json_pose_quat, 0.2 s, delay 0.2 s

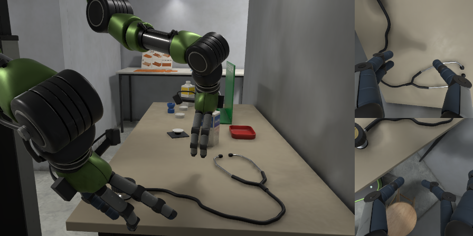R 517 -183 64, 31 44 -84, 95 -23 23, 75, tips 0 -29 145, 12 103 128, -12 23 147. L 554 119 92, -2 -14 -99, -17 98 -14, 82, tips 0 49 146, 12 -50 147, -12 -50 147. Base. Camera 764 -541 344, -38 89 -25, 92 39 1
{"right": {"position": [0.517, -0.183, 0.064], "rotation": [0.074, -0.736, -0.616, -0.271], "gripper": 0.075, "thumb": [0.000, -0.029, 0.145], "index": [0.012, 0.103, 0.128], "middle": [-0.012, 0.023, 0.147]}, "left": {"position": [0.554, 0.119, 0.092], "rotation": [0.018, 0.083, -0.994, 0.070], "gripper": 0.082, "thumb": [0.000, 0.049, 0.146], "index": [0.012, -0.050, 0.147], "middle": [-0.012, -0.050, 0.147]}, "base": [0.000, 0.000, 0.000]}

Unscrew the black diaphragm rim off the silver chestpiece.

{"right": {"position": [0.449, -0.142, 0.048], "rotation": [0.105, -0.731, -0.514, -0.437], "thumb": [0.000, -0.029, 0.146]}, "left": {"position": [0.501, 0.053, 0.090], "rotation": [0.023, -0.388, -0.919, 0.072], "gripper": 0.084, "thumb": [0.000, 0.051, 0.146]}}
